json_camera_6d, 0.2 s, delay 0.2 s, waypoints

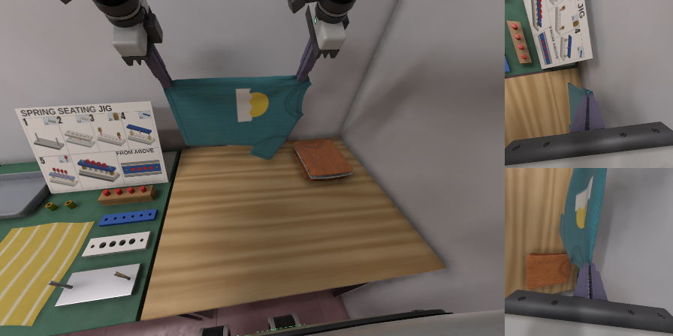R 147 -278 502, -6 23 97, -10 -97 22, 3. L -239 -241 466, -6 23 97, -10 -97 22, 3. Base. Head -7 46. Camera 1282, 0 -70 -72
{"right": {"position": [0.147, -0.278, 0.502], "rotation": [-0.993, 0.083, -0.085, -0.100, -0.970, 0.223], "gripper": 0.003}, "left": {"position": [-0.239, -0.241, 0.466], "rotation": [-0.993, 0.085, -0.085, -0.102, -0.970, 0.219], "gripper": 0.003}, "base": [0.000, 0.000, 0.000], "head": [-0.121, 0.800]}

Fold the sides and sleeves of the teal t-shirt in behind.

{"right": {"position": [0.148, -0.244, 0.497], "rotation": [-0.993, 0.086, -0.082, -0.101, -0.973, 0.207], "gripper": 0.002}, "left": {"position": [-0.237, -0.207, 0.462], "rotation": [-0.992, 0.087, -0.086, -0.103, -0.973, 0.205], "gripper": 0.000}, "base": [0.001, 0.000, 0.000], "head": [-0.120, 0.800]}
